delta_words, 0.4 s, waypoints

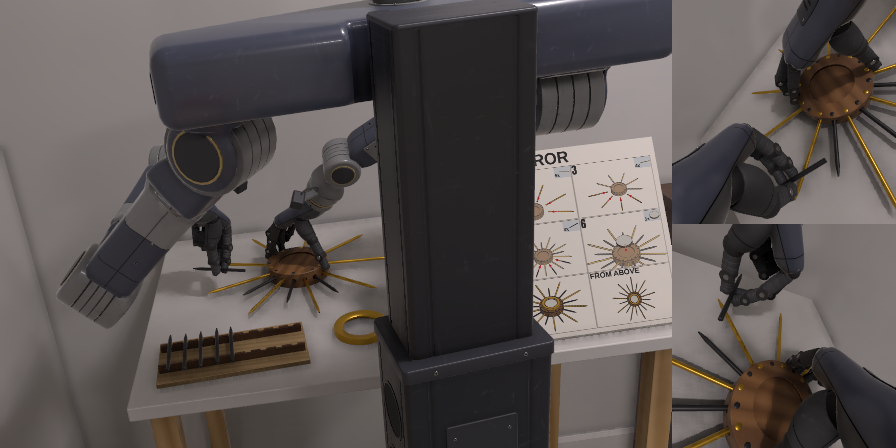R -135 648 1320, 0 100 -1, -84 0 55, 96, tips 14 -18 121, 22 112 122, 4 111 123, -13 105 122, -28 102 103. L -275 618 1255, -5 97 -22, -22 -23 -95, 1, tips 15 -38 124, 24 -54 126, 6 -54 125, -10 -43 56, -22 -42 51. Base. Camera 1479, -4 40 91, 100 9 0

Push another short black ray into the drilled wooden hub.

R down 2 away 1 tipaway 0t499521505i500489504m500496501r500496501l500501499 L down 14 away 44 tipnear 3 ccw 16 tipleft 1 close 1t501487495i498507497m500505497r500501500l501500500 B500500500
